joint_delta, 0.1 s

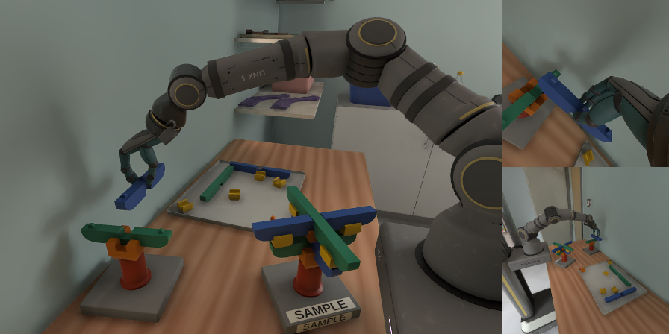R joints 45 57 64 79 116 -40 -158, 642 -31 213, 1 -1 -100, 99 12 0, 15, tips 13 25 104, 18 52 106, 3 53 105. Torso joints 547. Base. Camera 291 421 492, 24 -88 -42, -96 -27 2

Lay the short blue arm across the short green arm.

R501500501500501500499485t502515495i499489497m500495498 B500541500
